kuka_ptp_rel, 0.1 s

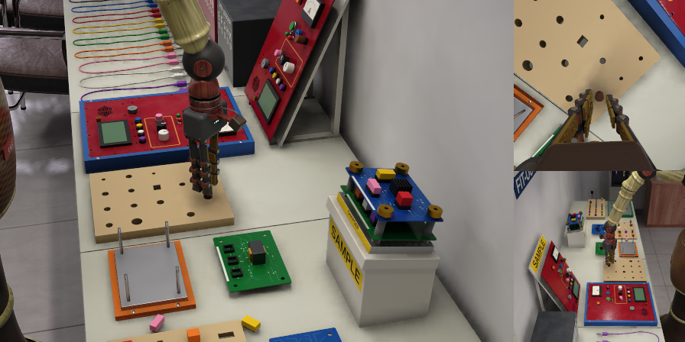R joints -2 44 28 86 0 21 -148, 606 26 883, 0 0 -100, 50 87 0, 27. Torso joints 414. Base. Camera 736 -1279 1744, -2 84 -54, 100 3 1

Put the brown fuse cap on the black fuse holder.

PTP_REL {A1 -0.01, A2 0.63, A3 0.10, A4 -0.49, A5 -0.06, A6 -0.20, A7 0.05}
GRIP(0.0)
